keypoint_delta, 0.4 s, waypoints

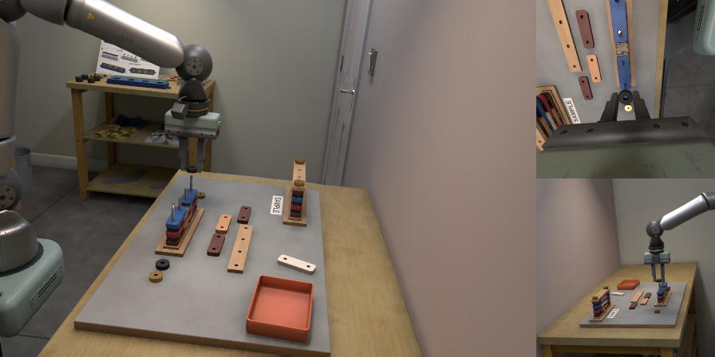R -141 360 923, 0 100 0, -100 0 8, 25. Base. Camera 501, 3 38 93, 100 -8 0

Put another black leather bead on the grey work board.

R504537552495500500504500500 B500500500
